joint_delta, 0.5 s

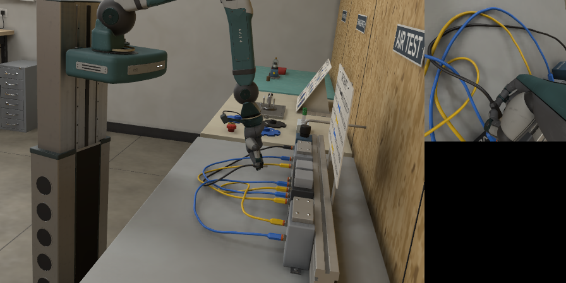R joints -18 57 113 -8 -102, 524 114 81, 54 -44 -71, -21 75 -62, 0, tips 19 36 105, 19 58 107, 5 41 64. Torso joints 857. Base. Camera 978 -1271 582, -39 88 -28, 90 43 9

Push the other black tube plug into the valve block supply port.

R486552436521488500t502519487i504481488m500500500 B500500500
